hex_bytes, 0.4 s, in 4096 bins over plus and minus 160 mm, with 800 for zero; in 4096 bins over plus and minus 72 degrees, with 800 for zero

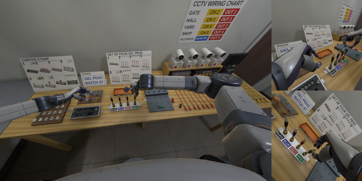R -6 504 413, 0 100 0, -42 0 91, 22, tips 14 28 124, 23 65 125, 6 66 125, -10 40 66, -22 40 59. L -305 482 372, 72 68 12, -13 30 -94, 10, tips 15 -29 124, 15 -64 125, 7 -44 74, -10 -40 66, -21 -39 60. Base. Head -7 49. Camera 656, 0 75 66, 100 0 0

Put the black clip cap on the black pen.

7FF7FD6E7800800800C5A800800800800800800800800800800800800800800800800800800800800800E4C800800800800800800800800800800800800800800800800800800800800
